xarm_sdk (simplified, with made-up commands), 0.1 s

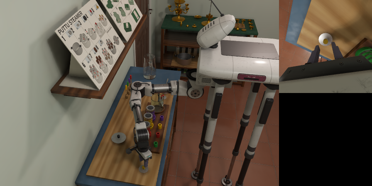R 488 426 864, -2 0 -100, 70 -71 -1, 40. Base. Camera 277 1387 2113, 18 -78 -60, -98 -21 -2
arm.set_servo_cartesian([488.1, 426.5, 863.6, -179.4, 0.8, 44.5])
arm.set_gripper_position(308)
base.move(0.0, 0.0, 0.0)

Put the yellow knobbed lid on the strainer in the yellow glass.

arm.set_servo_cartesian([488.1, 426.4, 858.6, -179.3, 0.6, 44.5])
base.move(-0.2, -0.2, 0.0)
